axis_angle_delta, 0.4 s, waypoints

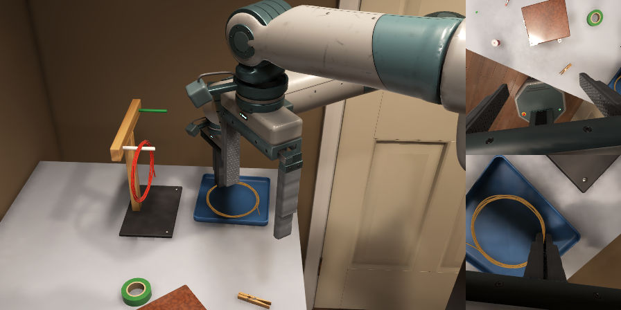R 386 -590 29, 0 0 -100, 0 -100 0, 2. L 591 -119 373, 0 0 -100, 0 -100 0, 128. Camera 917 354 840, -43 -71 -56, -86 51 1

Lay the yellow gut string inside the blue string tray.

right position: 0.0 -0.1 -1.1; rotation: -0.68 -0.73 -0.07 0.2; gripper: 0.0
left position: 0.0 0.0 0.0; rotation: -0.70 -0.71 0.10 0.1
